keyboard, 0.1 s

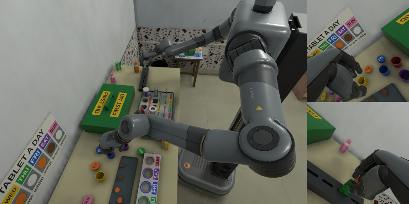R -75 731 1069, -27 96 1, -96 -27 6, 14, tips 17 32 124, 25 62 125, 6 63 125, -13 40 67. L -174 639 344, 0 100 0, 100 0 -9, 29, tips 17 -24 124, 26 -70 125, 6 -69 125, -13 -40 66. Base. Camera 833, -2 73 69, 100 2 0

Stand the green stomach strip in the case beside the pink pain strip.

R> f6 x9 thumb 0 2 0 index 0 -2 0 middle 0 -2 0 L> x1
